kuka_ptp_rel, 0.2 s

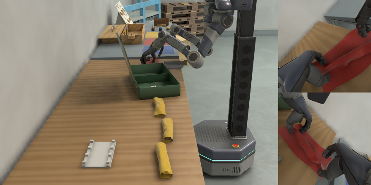R joints -16 11 2 111 -3 -73 2, 505 -100 884, 20 3 -98, 96 19 20, 40, tips 15 19 125, 24 74 126, 6 75 126, -10 40 66, -21 40 59. L joints 26 43 -64 91 20 -77 33, 551 71 860, -1 0 -100, -98 19 1, 35, tips 16 -27 123, 23 -77 125, 6 -79 125, -10 -40 63, -21 -39 57. Torso joints 565. Base. Camera 478 2236 1542, 6 -92 -38, -100 -5 -4

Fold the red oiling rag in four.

R: GRIP(40.0)
L: PTP_REL {A1 -0.03, A2 0.12, A3 -0.10, A4 -0.03, A5 0.07, A6 0.00, A7 0.13}
L: GRIP(53.0)
L: SET_thumb({thumb_x -0.7, thumb_y 16.0, thumb_z 1.4})
L: SET_index({index_x 0.7, index_y -6.3, index_z -0.3})
L: SET_middle({middle_x 0.0, middle_y -3.3, middle_z 1.1})
L: SET_ring({ring_x 0.0, ring_y 0.0, ring_z 3.8})
L: SET_little({little_x -1.0, little_y 0.0, little_z 3.8})
